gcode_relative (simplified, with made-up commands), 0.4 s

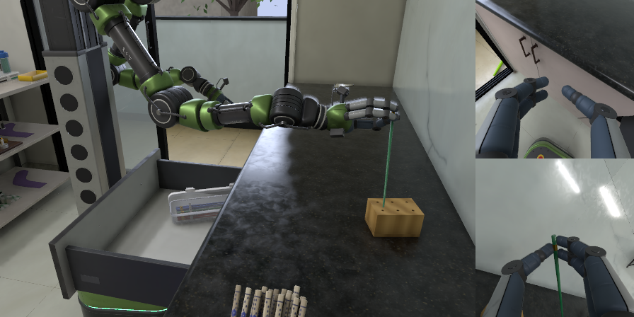R 829 -491 463, 89 -40 22, -43 -58 69, 1, tips 0 -9 145, 12 9 147, -12 9 147. L 420 217 247, 69 32 -64, 42 -91 0, 20, tips 0 20 145, 12 -18 147, -12 -18 147. Base. Camera 557 -1309 727, -8 91 -42, 100 8 -1

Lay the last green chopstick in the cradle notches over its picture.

T1 G91 G1 X-27.3 Y21.0 Z-23.0 A-25.7 B7.8 C-2.7 S0.0
T2 G91 G1 X0.0 Y0.0 Z0.0 A0.0 B0.0 C0.0 S19.7
